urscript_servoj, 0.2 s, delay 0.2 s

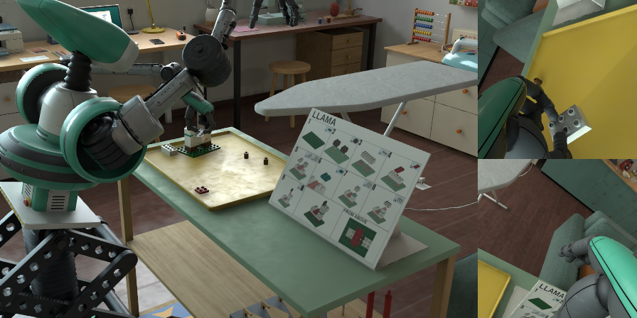R joints 139 17 -67 51 71 -107 35, 600 -131 1264, -1 1 -100, 100 -9 -1, 96, tips 15 -12 123, 21 106 124, 4 106 125, -13 107 122, -28 104 102. L joints 108 63 -91 113 93 -55 -2, 531 148 872, 0 1 -100, -62 78 1, 8, tips 18 -30 107, 18 -62 108, 6 -45 63, -10 -43 56, -22 -42 51. Torso joints 147. Base. Camera -352 -1435 1536, 50 77 -38, 84 -54 0
servoj([2.4257, 0.2905, -1.1617, 0.8869, 1.2353, -1.8749, 0.6115]) # right
rq_move(0) # right
set_thumb([0.015, -0.012, 0.123]) # right
set_index([0.021, 0.106, 0.124]) # right
set_middle([0.004, 0.106, 0.125]) # right
set_ring([-0.013, 0.107, 0.122]) # right
set_little([-0.028, 0.104, 0.102]) # right
servoj([1.8771, 1.0988, -1.5821, 1.9654, 1.6187, -0.9513, -0.0389]) # left
rq_move(235) # left
set_thumb([0.018, -0.030, 0.107]) # left
set_index([0.018, -0.062, 0.108]) # left
set_middle([0.006, -0.045, 0.063]) # left
set_ring([-0.010, -0.043, 0.056]) # left
set_little([-0.022, -0.042, 0.051]) # left
set_torso([0.147])
set_base([0.000, 0.000, 0.0000])

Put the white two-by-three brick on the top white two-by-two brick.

servoj([2.4265, 0.2898, -1.1620, 0.8852, 1.2350, -1.8749, 0.6104]) # right
servoj([1.8398, 1.1470, -1.4740, 1.6861, 1.9905, -1.1784, -0.7355]) # left
rq_move(255) # left
set_thumb([0.018, -0.038, 0.103]) # left
set_index([0.020, -0.053, 0.104]) # left
set_middle([0.006, -0.044, 0.063]) # left
set_ring([-0.010, -0.042, 0.056]) # left
set_little([-0.021, -0.041, 0.051]) # left
set_base([0.000, 0.000, 0.0003])
